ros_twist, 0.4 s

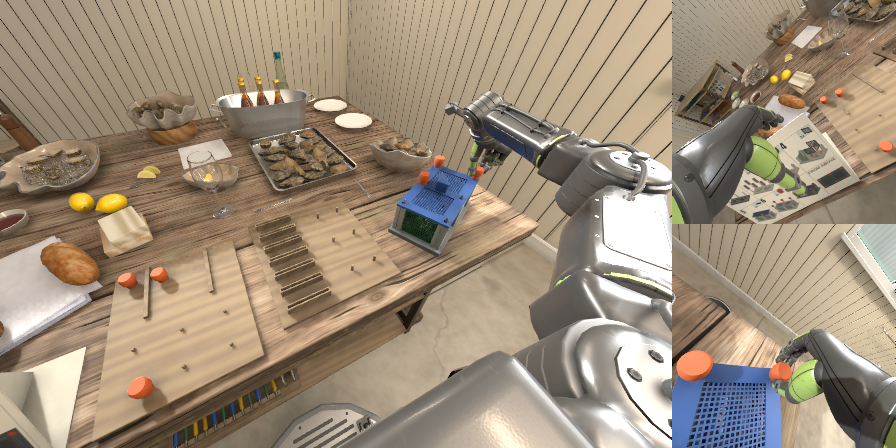R 484 -685 146, -2 -4 -100, 4 -100 3, 23, tips 15 27 124, 24 64 125, 5 66 125, -10 43 56, -22 41 51. L 353 412 324, 1 -1 -100, -100 0 -1, 96, tips 15 12 123, 21 -106 124, 4 -106 125, -13 -107 122, -28 -104 102. Base. Camera 94 -35 545, 64 -30 -71, -42 -91 0

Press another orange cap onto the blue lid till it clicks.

right_twist: {linear: {x: -0.002, y: 0.004, z: -0.045}, angular: {x: 0.00, y: 0.00, z: 0.00}}
right_gripper: {position: 0.007}
right_thumb: {thumb_x: 0.006, thumb_y: 0.016, thumb_z: -0.011}
right_index: {index_x: -0.002, index_y: -0.012, index_z: -0.006}
right_middle: {middle_x: 0.000, middle_y: -0.008, middle_z: -0.004}
right_ring: {ring_x: 0.000, ring_y: 0.000, ring_z: 0.000}
right_little: {little_x: 0.000, little_y: 0.000, little_z: 0.000}
left_twist: {linear: {x: -0.004, y: 0.003, z: 0.000}, angular: {x: 0.00, y: 0.00, z: 0.00}}
left_gripper: {position: 0.096}
left_thumb: {thumb_x: 0.000, thumb_y: 0.000, thumb_z: 0.000}
left_index: {index_x: 0.000, index_y: 0.000, index_z: 0.000}
left_middle: {middle_x: 0.000, middle_y: 0.000, middle_z: 0.000}
left_ring: {ring_x: 0.000, ring_y: 0.000, ring_z: 0.000}
left_little: {little_x: 0.000, little_y: 0.000, little_z: 0.000}
cmd_vel: {linear: {x: 0.000, y: 0.000}, angular: {z: 0.000}}
